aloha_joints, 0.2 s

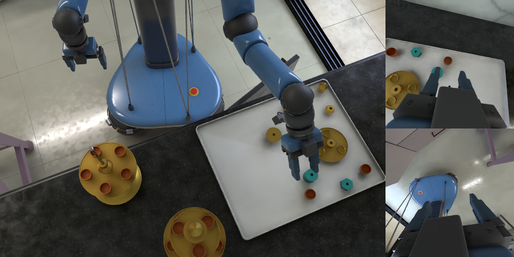R joints 2 -30 140 0 -109 -2, 240 -220 -1, 0 0 -100, 0 -100 0, 94. L joints 17 22 92 0 -75 1, 672 400 88, 61 19 -77, 31 -95 1, 46. Torso joints 639. Base. Camera 910 74 1062, -37 3 -93, 8 100 0
[0.301, 0.390, 1.607, -0.002, -1.302, 0.012, 0.49, 0.027, -0.531, 2.442, 0.000, -1.911, -0.027, 1.00, 0.639, 0.000, 0.000, 0.000]

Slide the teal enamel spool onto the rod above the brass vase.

[0.353, 0.405, 1.527, 0.030, -1.235, -0.039, 0.49, 0.028, -0.532, 2.442, 0.000, -1.911, -0.028, 1.00, 0.639, 0.000, 0.000, 0.000]
